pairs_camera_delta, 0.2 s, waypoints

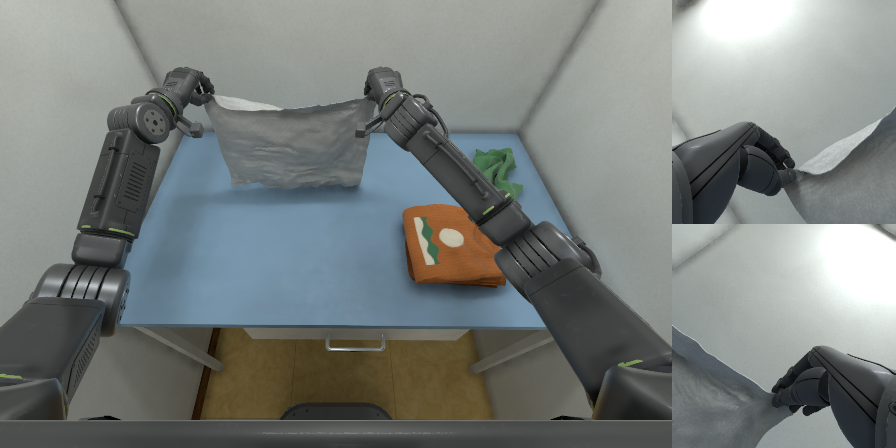R 74 -289 662, -15 -16 98, -15 -97 -18, 0, tips 11 34 106, 18 44 106, 2 42 106, -11 38 102, -23 40 91. L -284 -289 662, 14 -16 98, -14 97 18, 0, tips 13 -35 103, 18 -47 105, 4 -47 104, -11 -42 102, -23 -44 92. Base. Head 0 54. Camera 1498, 0 -58 -82

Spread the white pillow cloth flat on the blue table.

R: position x=+2 y=+28 z=+9 grip=+1 thumb thumb_x=+3 thumb_y=+19 thumb_z=-6 index index_x=-1 index_y=-10 index_z=-4 middle middle_x=+1 middle_y=-6 middle_z=-3 ring ring_x=+0 ring_y=+0 ring_z=+0 little little_x=+0 little_y=+1 little_z=+0 | L: position x=-2 y=+28 z=+9 thumb thumb_x=+1 thumb_y=-10 thumb_z=-4 index index_x=-1 index_y=+7 index_z=-3 middle middle_x=+0 middle_y=+3 middle_z=-1 ring ring_x=+0 ring_y=+0 ring_z=+0 little little_x=+0 little_y=-1 little_z=+0 | base forward=+0 left=+0 turn_left=+0.0 | head pan=+0.3 tilt=+0.1
